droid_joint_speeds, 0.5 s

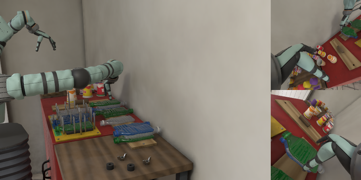R joints 96 35 -75 52 -80 75 110, 634 -42 87, 0 0 -100, 20 98 0, 58, tips 13 -9 104, 13 87 104, 5 37 62. L joints 116 93 -56 120 141 -118 98, 398 250 341, 0 0 -100, -100 0 0, 81, tips 13 10 103, 18 -89 104, 3 -90 105. Torso joints 222. Base. Camera -54 -1397 506, 52 82 -25, 84 -54 -2

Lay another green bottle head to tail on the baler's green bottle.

[-0.10, -0.04, 0.00, -0.02, 0.00, -0.09, -0.02, 0.28, 0.000, 0.000, 0.000, 0.000, 0.000, 0.000, 0.000, 0.000, 0.000, 0.00, 0.00, 0.00, 0.00, 0.00, 0.00, 0.00, 0.00, 0.000, 0.000, 0.000, 0.000, 0.000, 0.000, 0.000, 0.000, 0.000, 0.000, 0.000, 0.000, 0.000]
